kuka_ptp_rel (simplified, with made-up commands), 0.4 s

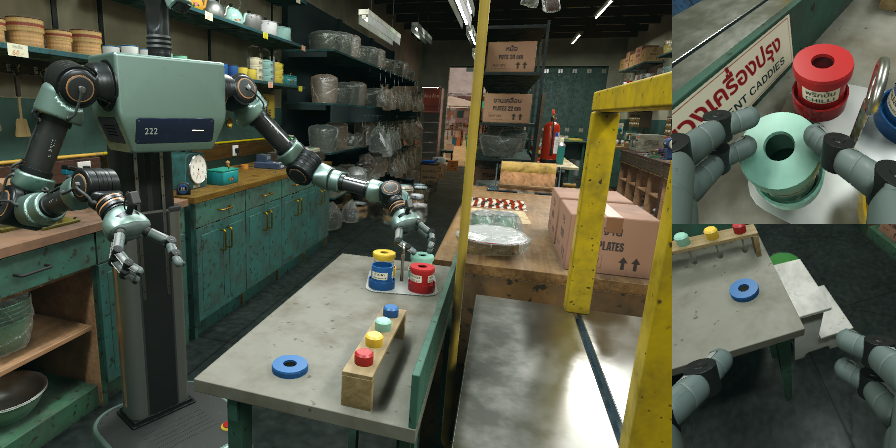R joints -13 23 127 18 -56 97, 517 -274 166, 81 12 -57, 14 -99 -1, 74, tips 0 -46 146, 12 45 146, -12 45 147. L joints 14 39 61 92 -47 9, 625 457 86, 77 -38 -52, -52 -84 -16, 32, tips 0 23 144, 12 -25 146, -12 -27 145. Torso joints 779. Base. Camera 1362 -679 461, -67 71 -23, 72 69 3

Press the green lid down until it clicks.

R: PTP_REL {A1 -0.81, A2 1.53, A3 0.42, A4 0.46, A5 0.89, A6 1.28}
R: GRIP(74.5)
L: PTP_REL {A1 -2.42, A2 2.90, A3 8.10, A4 -2.55, A5 0.32, A6 7.40}
L: GRIP(39.3)
L: SET_thumb({thumb_x 0.0, thumb_y 2.8, thumb_z 0.5})
L: SET_middle({middle_x 0.0, middle_y 0.0, middle_z 0.9})
